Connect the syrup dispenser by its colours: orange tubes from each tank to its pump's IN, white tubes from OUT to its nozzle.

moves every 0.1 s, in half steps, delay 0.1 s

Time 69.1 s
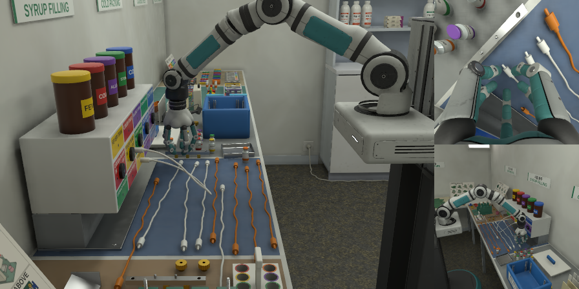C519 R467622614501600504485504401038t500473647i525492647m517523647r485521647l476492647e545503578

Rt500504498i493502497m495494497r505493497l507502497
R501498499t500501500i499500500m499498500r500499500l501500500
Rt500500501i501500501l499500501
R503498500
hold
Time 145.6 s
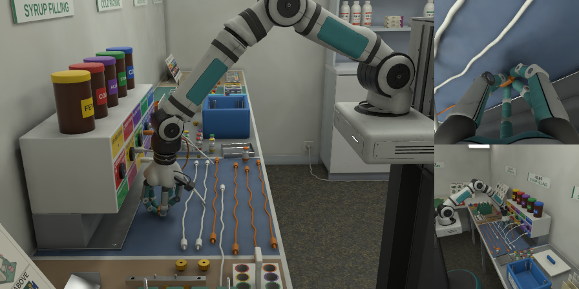C519 R460635523487598512401486509017t500491647i523493647m511516647r488517647l480493647e541503532

Rt500504496i492503496m495493496r505492495l508503496
Rt500505496i491503496m495491495r506491495l509503496
Rt500506497m495492496
R501496501t500507497m496492496r504491496l506504497
R501496499t500508496m495492496r503490496l507505497
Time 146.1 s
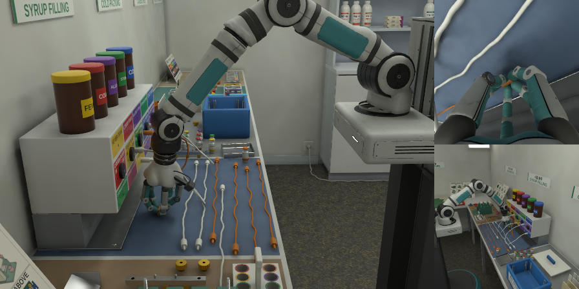C519 R460635523487598512401485509012t500492646i516494644m509514645r492516646l484494645e541503532

Rt500508495i496502498m495491495r503488494l508505495
R503496497t500509494i495502497m495490494r503487493l509506494
R504496496
R505496494t500506497i500501500m498493497r500490496l505505497
R504498496r499489496
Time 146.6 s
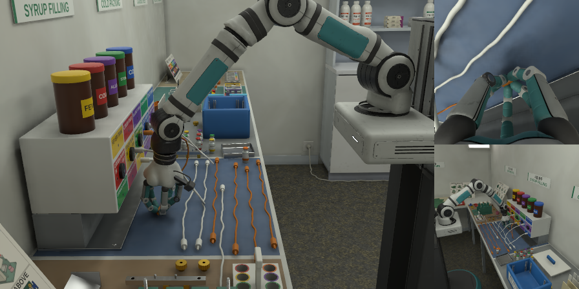C519 R461635522487598512401486509011t500493645i515495643m508514645r492515646l484494645e541503531

hold
hold
R503498500500502500500
R507498487499506501500
R510498471497512503500t500507496m499493497r499488495l506506496
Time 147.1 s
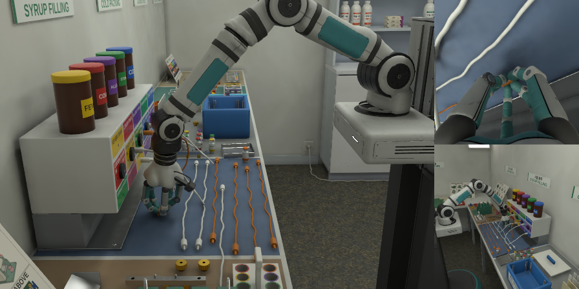C519 R461635521487598512402486510011t500492646i516495644m509514645r492515646l484494645e542503530

R513496460497514503500
R515496454499514501500
R518498446499514501500
R518498443497516503500
R518498443497516503500i500501500m499492496l505507496
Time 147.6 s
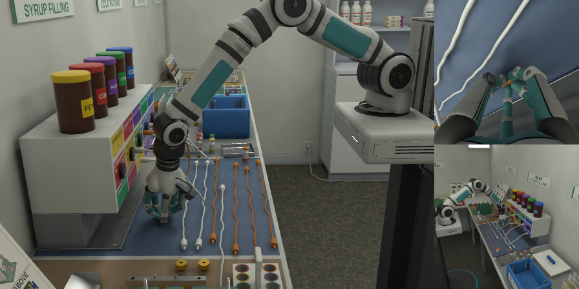C519 R464635508486598512404484523011t500493646i516495644m509514645r492515646l484494645e544503523

R518498443497514503500
R518498446497514503500
R516498450497514503500
R514500458497514503500
R511502467499514501500t500505497m499494498r501493497l504505498
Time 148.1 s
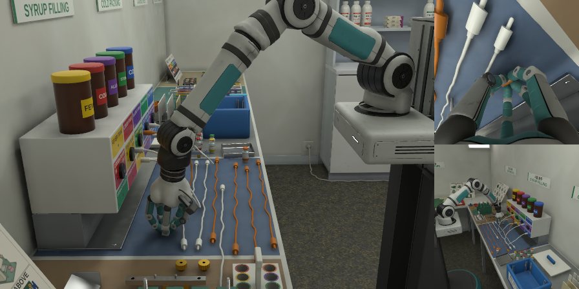C519 R468635492485598512409482536012t500493646i516495644m509514645r492515646l484494645e546504516

R508502483t500502499i500501500m500498499r500497499l501502499
R504502493497502500500t500499500i501500500m500501500r499500500l500499500
Rr499500500l499499500
R501502501t500499500m501501500r499500500l499499500
R500502503500500500500t500499500i502499500r499501500l498499500
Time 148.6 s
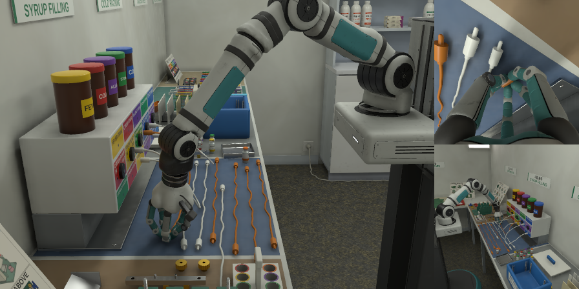C519 R469635489485598512411482541014t500491646i517494644m509515645r492516646l483494645e546505515

Rt500496500i504499500m503502500r497503500l496499500
R503500503t500490500i510497501m506506500r494506500l492498501
R503496503t500483500i516495502m510510501r490509500l489497501
R501488501t500480500i516495502m510512501r489510500l487496501
R501480501499500499500t500481500i510497501m506507501r493506500
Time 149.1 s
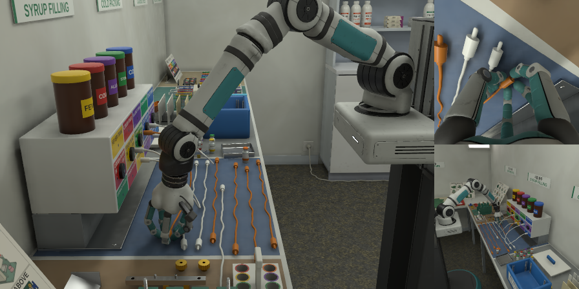C519 R469635489485598512411482541035t500479646i528491645m516522646r485523646l474491646e546504515

R502460504491500492500t500492501i504499501m502503501r498502501l495499501
R500442506484500485500t500502501i499500501m499499501r501499501l501501501
R500442506481500482500i495502500m497496500r503495500l506502500
R500454506481500482500t500505500i492503500m497495500l505502500
R500472503488500489500t500505500i490503500m496495500r503495500l505502500
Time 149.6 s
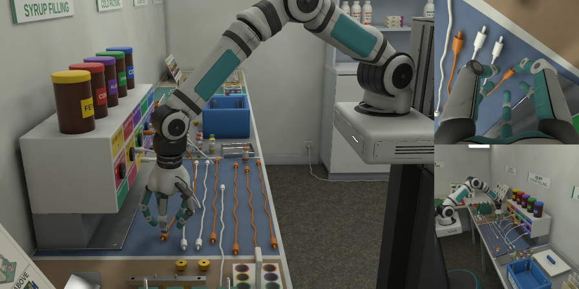C519 R470624489496600501410496542045t500471647i532490647m518525647r482525647l471490647e547499521

Rt500504500i496501500m497496500r503496500l505501500
Ri495501500l504501500
Rt500504499i495502498m496495498r503496498l505502498
Rt500501500i498501500m499499500r501499500l501501500
hold
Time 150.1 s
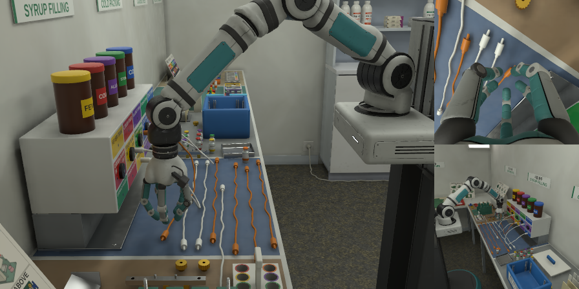C519 R470622489499600497409500543033t500476647i524492646m515520647r485520646l476492646e547499521

hold
R492522509499506499500t500499500
R484546515499510499500
R485554513499510499500
R495546506
